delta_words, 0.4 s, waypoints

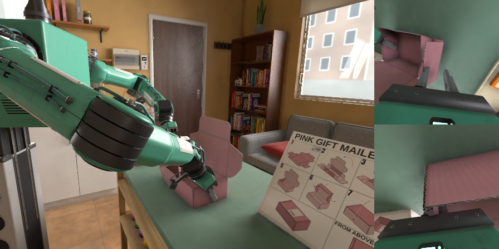R 93 412 704, 44 86 25, -50 1 86, 9. L -68 323 964, 22 90 -37, -46 43 78, 36. Base. Camera 436, 0 21 98, 100 -1 0

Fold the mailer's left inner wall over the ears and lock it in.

R right 2 down 10 tipaway 1 tipright 2 close 9 L right 19 up 3 near 31 tipnear 6 tipright 3 open 42 B500500500
